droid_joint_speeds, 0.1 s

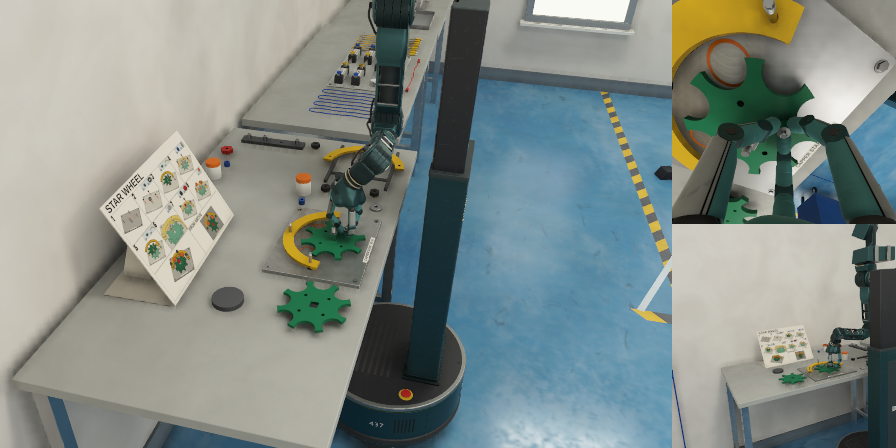R joints -94 -13 113 -41 -101 -93, 136 225 47, 0 1 -100, -100 1 0, 10, tips 0 -13 152, 11 7 152, -11 6 152. Torso joints 820. Base. Camera -169 1663 1053, 19 -81 -56, -97 -24 2

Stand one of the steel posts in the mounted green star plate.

[0.00, 0.00, 0.00, 0.00, 0.00, 0.00, 1.00, 0.000, -0.077, 0.044, 0.093, 0.046, 0.074, -0.092, 0.055, 0.074, 0.000, 0.000, 0.000, 0.00]
